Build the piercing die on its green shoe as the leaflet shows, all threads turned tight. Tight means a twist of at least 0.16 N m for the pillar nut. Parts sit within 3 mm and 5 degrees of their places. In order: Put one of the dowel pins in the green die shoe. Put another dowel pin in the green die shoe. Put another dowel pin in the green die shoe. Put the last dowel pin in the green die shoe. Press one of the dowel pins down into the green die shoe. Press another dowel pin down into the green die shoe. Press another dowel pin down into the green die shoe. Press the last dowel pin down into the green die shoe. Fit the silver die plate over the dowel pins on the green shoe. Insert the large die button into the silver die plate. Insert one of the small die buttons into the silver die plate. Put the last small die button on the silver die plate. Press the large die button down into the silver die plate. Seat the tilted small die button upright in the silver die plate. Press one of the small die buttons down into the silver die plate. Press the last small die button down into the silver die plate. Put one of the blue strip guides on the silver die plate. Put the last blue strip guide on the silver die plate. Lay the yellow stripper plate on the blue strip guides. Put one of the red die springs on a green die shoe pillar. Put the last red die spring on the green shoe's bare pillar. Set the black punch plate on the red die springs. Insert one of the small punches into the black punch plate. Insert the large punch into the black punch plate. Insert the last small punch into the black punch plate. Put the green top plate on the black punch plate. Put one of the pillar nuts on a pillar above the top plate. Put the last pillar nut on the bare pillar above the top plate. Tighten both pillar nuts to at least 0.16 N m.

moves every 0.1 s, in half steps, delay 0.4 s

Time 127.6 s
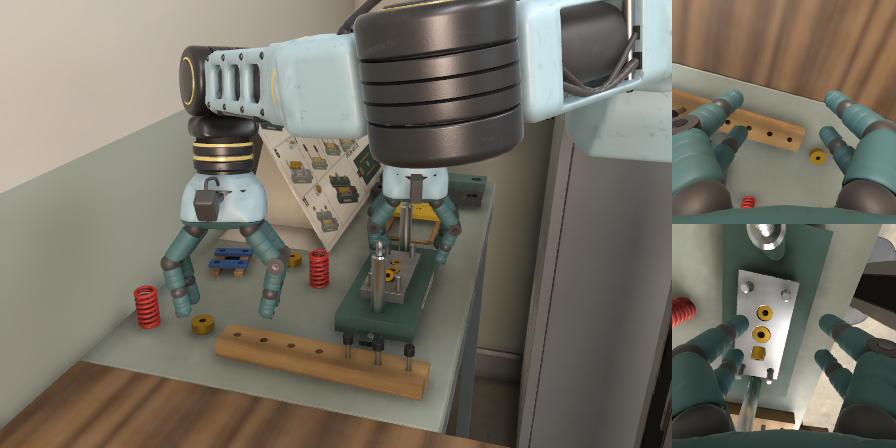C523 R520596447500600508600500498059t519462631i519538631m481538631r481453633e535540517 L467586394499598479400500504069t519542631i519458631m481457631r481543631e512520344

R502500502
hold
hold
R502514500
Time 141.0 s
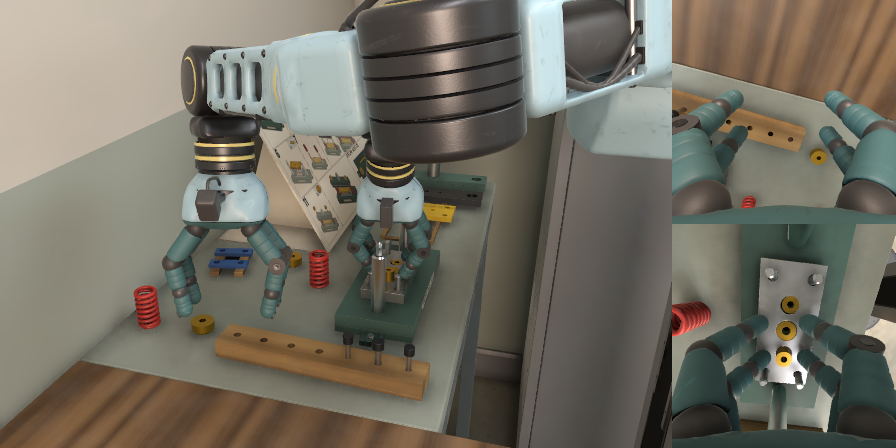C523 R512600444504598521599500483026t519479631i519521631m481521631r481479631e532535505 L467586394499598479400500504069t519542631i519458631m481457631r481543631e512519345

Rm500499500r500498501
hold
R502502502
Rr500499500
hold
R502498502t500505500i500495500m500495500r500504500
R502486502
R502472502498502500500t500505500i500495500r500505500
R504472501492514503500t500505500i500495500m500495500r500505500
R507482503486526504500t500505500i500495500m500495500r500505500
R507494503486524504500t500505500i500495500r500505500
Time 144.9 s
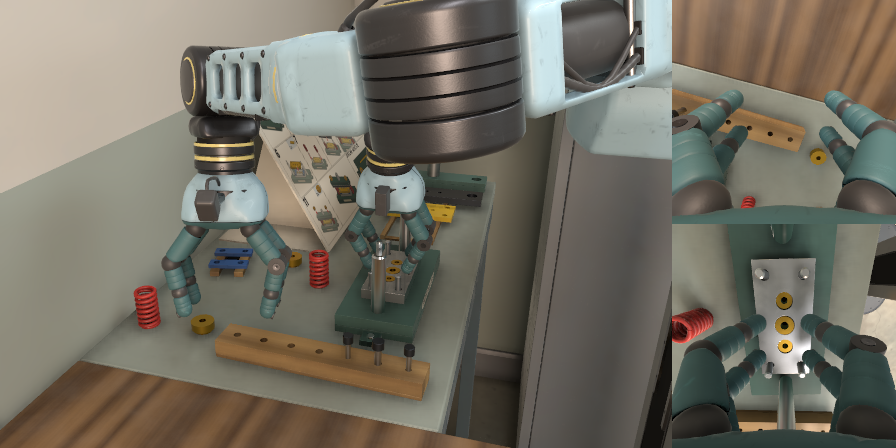C523 R513596443505599516595500470029t519477632i519522631m481527631r481473631e532535508 L467586394500598479400500504069t519542631i519458631m481457631r481543631e512519345

hold
hold
hold
R491522518488500504500t500495500i500505500m500505500r500495500
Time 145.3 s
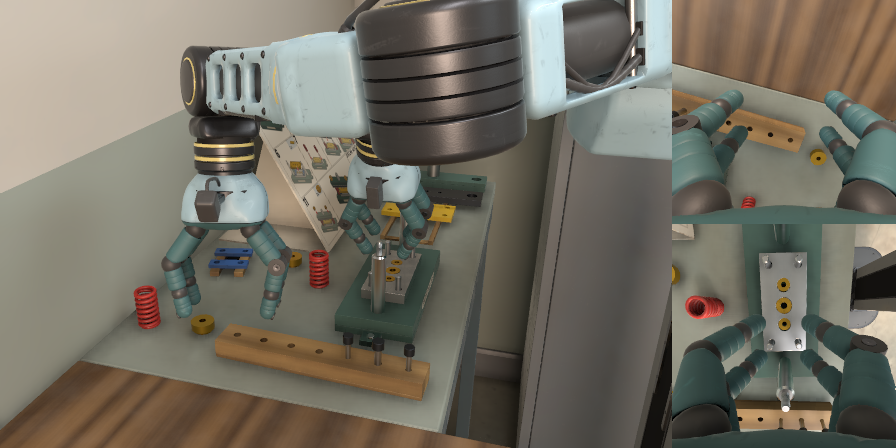C523 R511589437509595531596500471030t519477632i519523631m481523631r481476631e531529493 L467586394500598479400500504069t519542631i519458631m481457631r481543631e512519345

R481544535477500508500t500493500i500507500m500507500r500493500
R473558549471502509500
R476554550471500509500
R485536535479500505500
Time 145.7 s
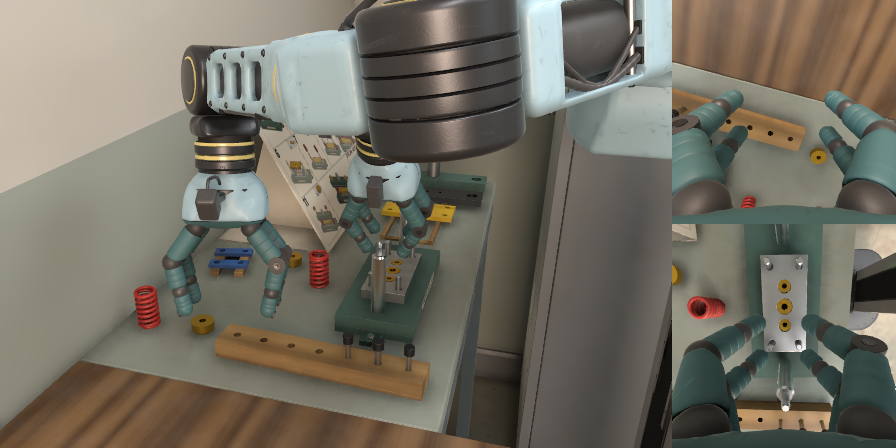C523 R511588438509595531596500471030t519477632i519523631m481523631r481476631e531529493 L467586394499598479400500504069t519542631i519458631m481457631r481543631e512519345

R495518517488500504500
R501506504
hold
hold
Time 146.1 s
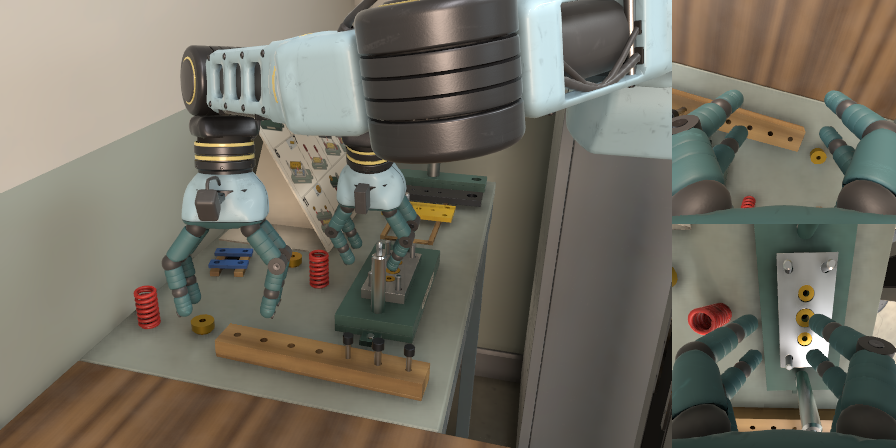C523 R506597445505599516596500471043t519470632i519529631m481530631r481470631e531533505 L467586394500598479400500504069t519542631i519458631m481457631r481543631e512519345

hold
hold
R502500502
R502502502
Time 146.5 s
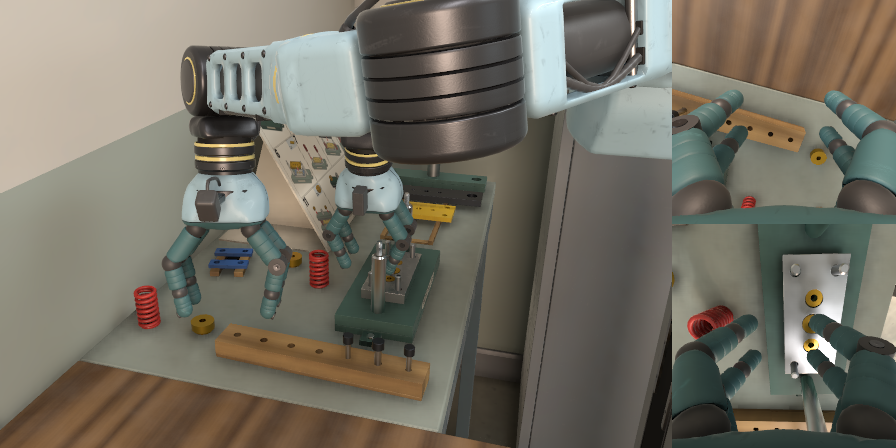C523 R506599445504599513596500471043t519470632i519530631m481530631r481470631e532534509 L467586394499598479400500504069t519542631i519458631m481457631r481543631e512519345

R502506502
R502510502
R502514500
R504516499
R504518499
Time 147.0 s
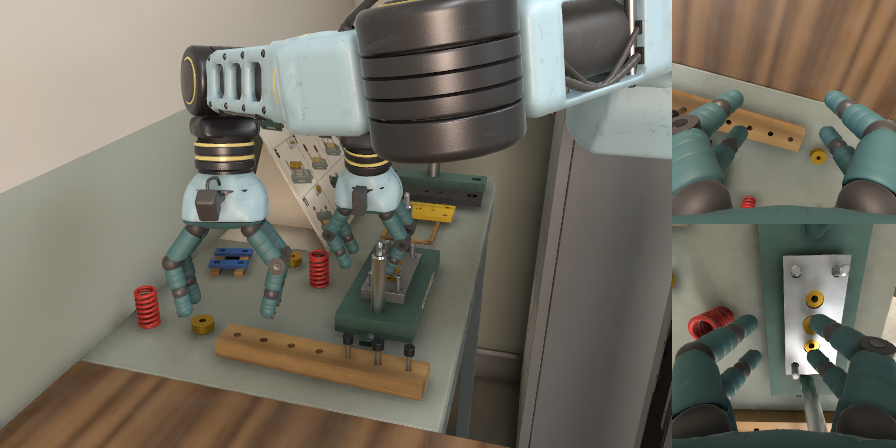C523 R506599446504599513596500470043t519470632i519530631m481530631r481470631e532534509 L467586394499598479400500504069t519542631i519458631m481457631r481543631e512519345

R504520499
R502524502
R502526502
R500526502
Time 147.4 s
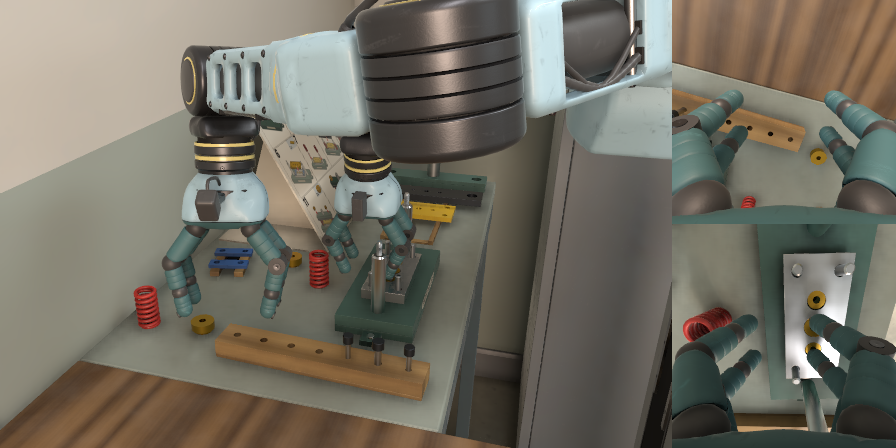C523 R506601445504599513596500470043t519470632i519530631m481530631r481470631e532535508 L467586394499598479400500504069t519542631i519458631m481457631r481543631e512519345

Rm500504503
Rm500505504
Rm500506505
hold
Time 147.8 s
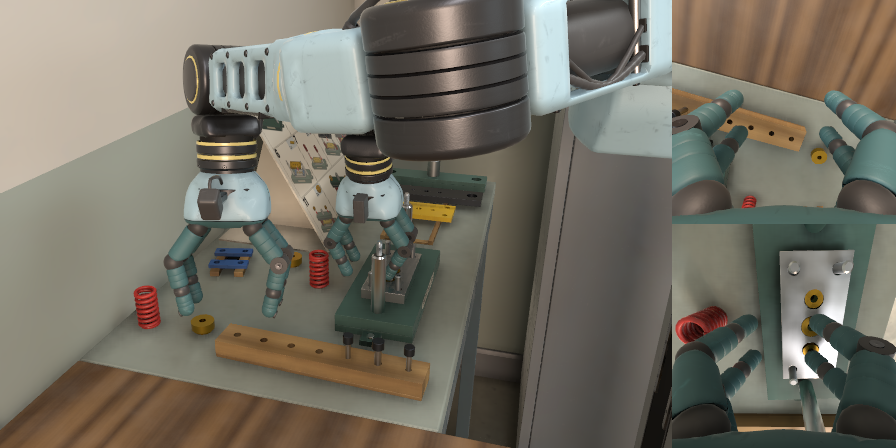C523 R506602445505599511596499471043t519470632i519530631m481527629r481470631e532536508 L468586394499598479400500504069t519542631i519458631m481457631r481543631e512519345

Rm500507506
R500524502
R500528502m500508506
R500532502
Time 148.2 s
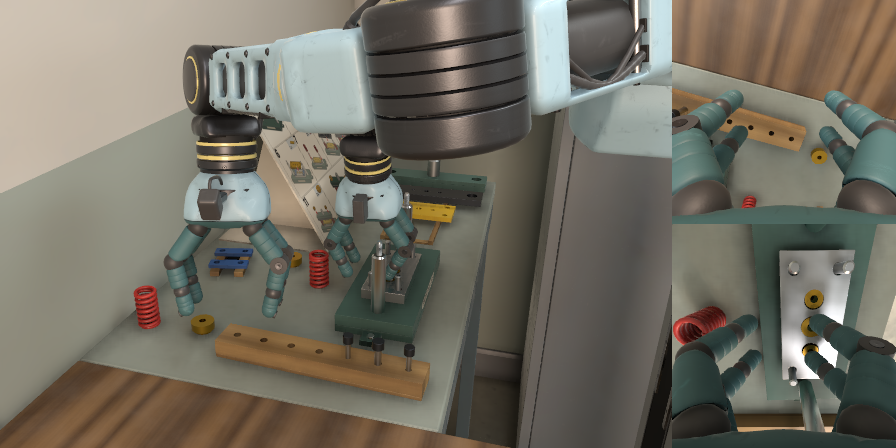C523 R506602445506599511596498471043t519470632i519530631m481527628r481470631e533536508 L467586394499598479400500504069t519542631i519458631m481457631r481543631e512519345

Rm500509505
hold
Rm500510505
Rm500511505
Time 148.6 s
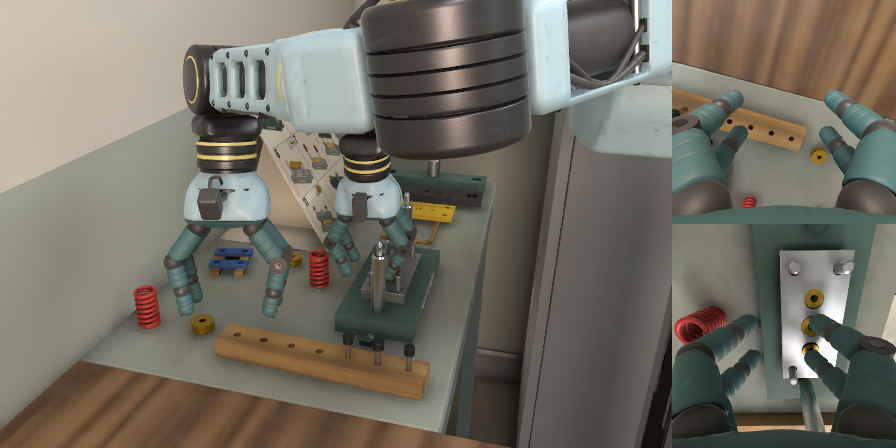C523 R506602445506599510596497471043t519470632i519530631m481527630r481470631e532536509 L467586394499598479400500504069t519542631i519458631m481457631r481543631e512519345

hold
R500528502m500512505
R500510502
R501492508m500512505
R508480525515500504500m500511504
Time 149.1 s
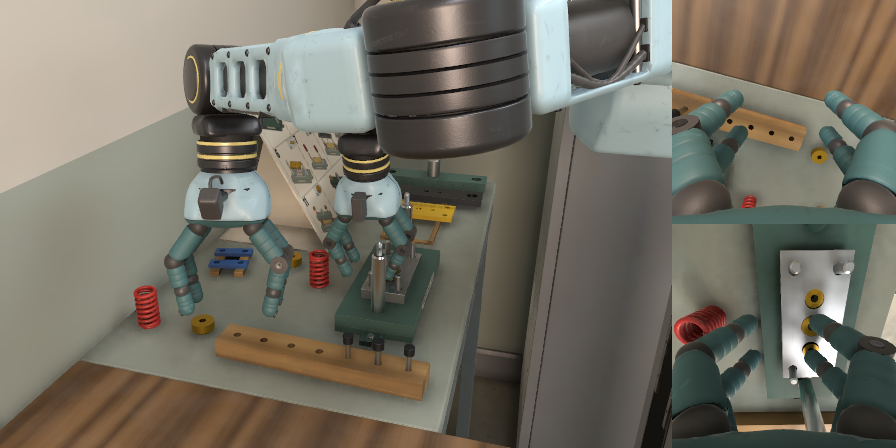C523 R506601445507599509596496471043t519470632i519530631m481528630r481470631e533536509 L468586394499598479400500504069t519542631i519458631m481457631r481543631e512519345

R515474546518500501500m500510502
R522480563520500499500m500505500
R523496567518500497500m500495497
R518510552514500498500m500492497
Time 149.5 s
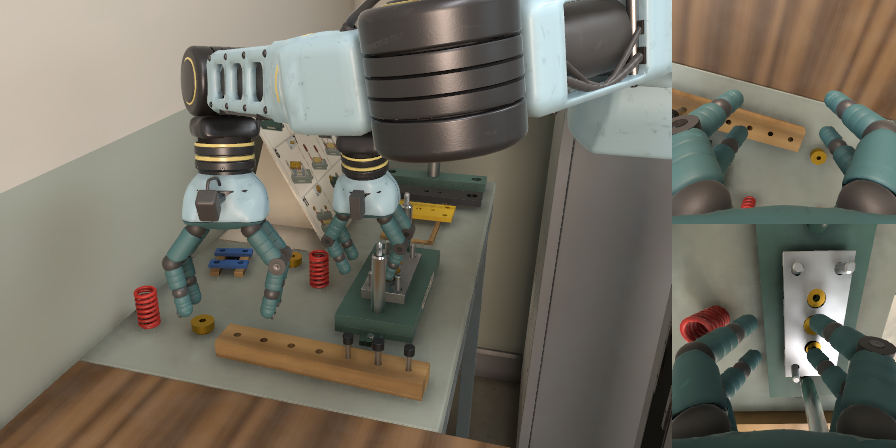C523 R505601445506599511596497471043t519470632i519530631m481533634r481470631e532535509 L467586394500598479400500504069t519542631i519458631m481457631r481543631e512519345

R511514529m500492497
R504516510
R502518502
R502518500m500499499
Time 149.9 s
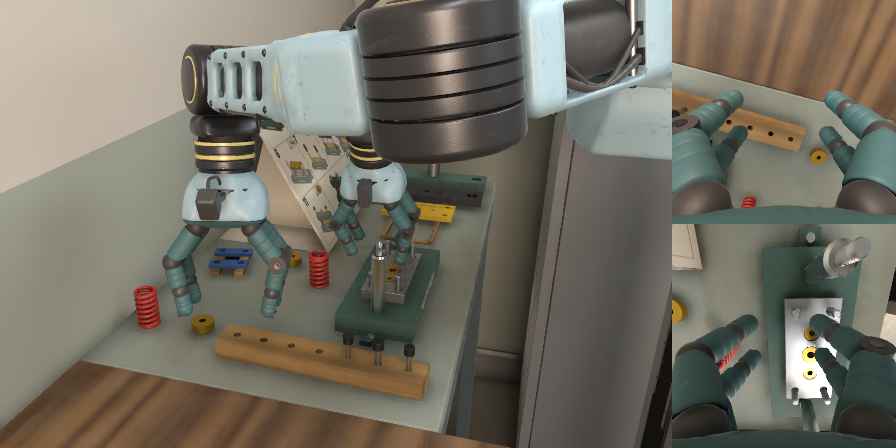C523 R508598455507598521596500471043t519470632i519530631m481536634r481470631e532533514 L467586394499598479400500504069t519542631i519458631m481457631r481543631e512519344

R504520499
R502524502
R500526502
R500526502
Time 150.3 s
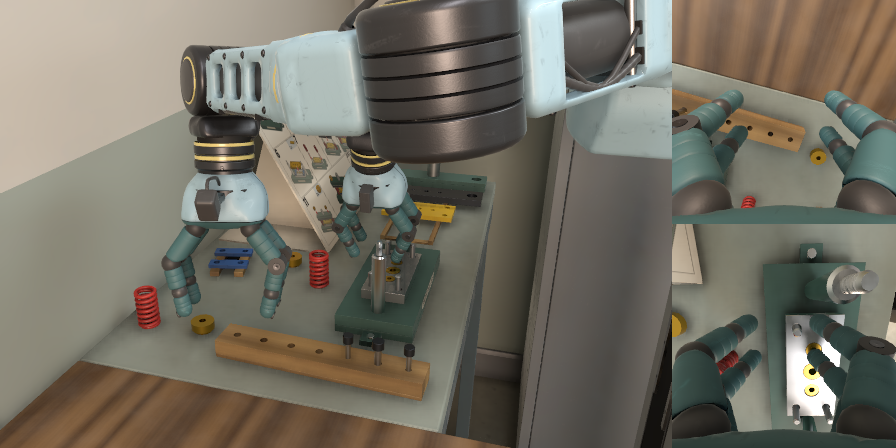C523 R509600457507597523596500471043t519470632i519530631m481530631r481470631e533533515 L467586394499598479400500504069t519542631i519458631m481457631r481543631e512519345

Rm500502504
hold
Rm500503505
Rm500504505
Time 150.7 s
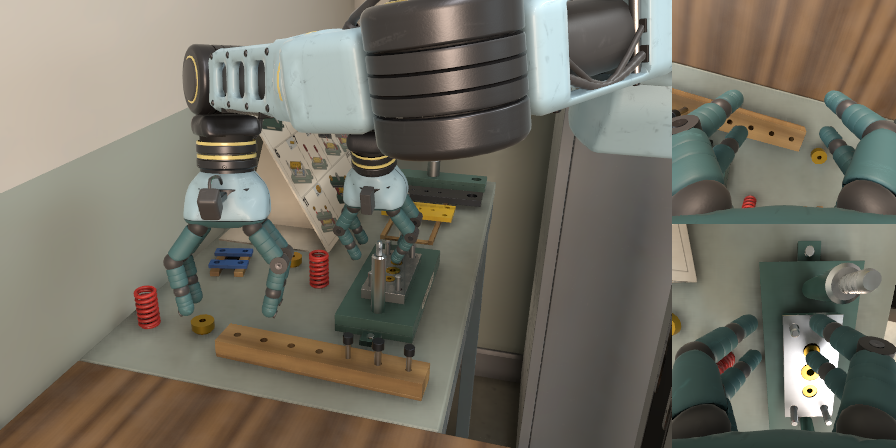C523 R509601457508597522596498471043t519470632i519530631m481529628r481470631e533534515 L467586394499598479400500504069t519542631i519458631m481457631r481543631e512519345

hold
R499526504m500505506
R501528504
R501530504
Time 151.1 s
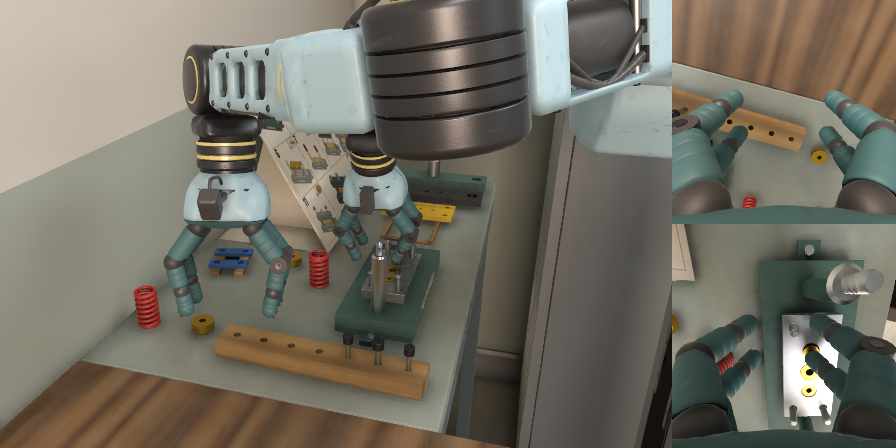C523 R510601457509597521596497471043t519470632i519530631m481528629r481470631e533534515 L467586394499598479400500504069t519542631i519458631m481457631r481543631e512519345

Rm500505505
Rm500506505
Rm500507505
hold
Rm500508504
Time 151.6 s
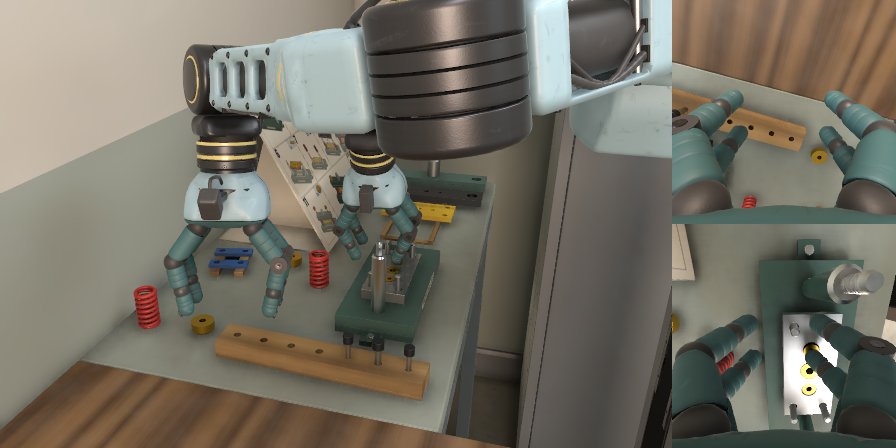C523 R509601457509598520596497471043t519470632i519530631m481528630r481470631e533534515 L468586394499598479400500504069t519542631i519458631m481457631r481543631e512519345

R501530504
R501512504m500508504
R501490504m500509504
R503464493
R506442475511500504500
R513432439512500502500m500498499
R514442409514500498500m500494497
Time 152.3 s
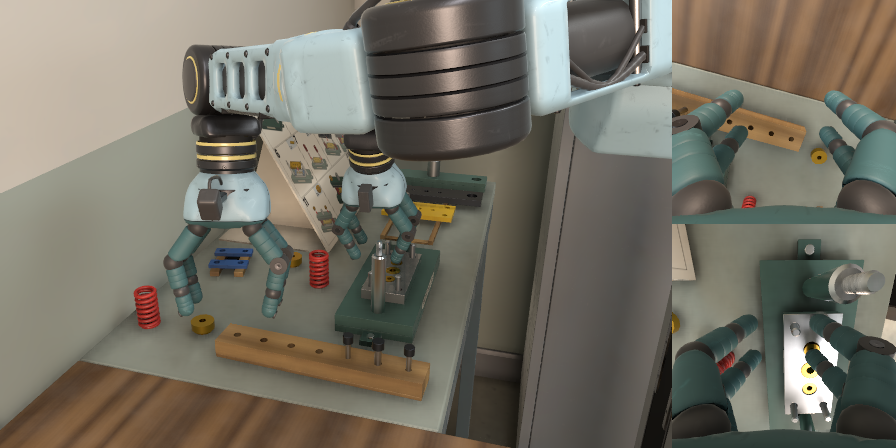C523 R509600457509598520596497471043t519470632i519530631m481530632r481470631e533534515 L467586394499598479400500504069t519542631i519458631m481457631r481543631e512519345

R515462401514500498500e491470380
R511478413512500498500e499474393
R508490446506500499500m500498499
R506496475m500499499
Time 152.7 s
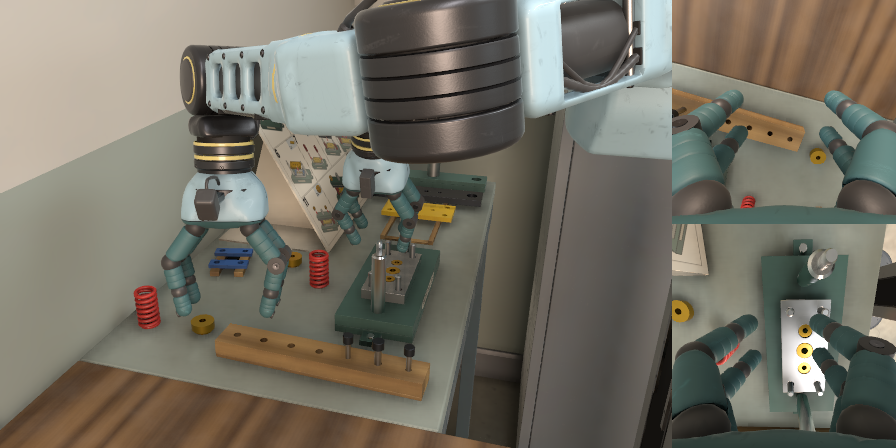C523 R510592452508596525596500471043t519470632i519530631m481535634r481470631e531531511 L467586394499598479400500504069t519542631i519458631m481457631r481543631e512519344

hold
hold
hold
hold
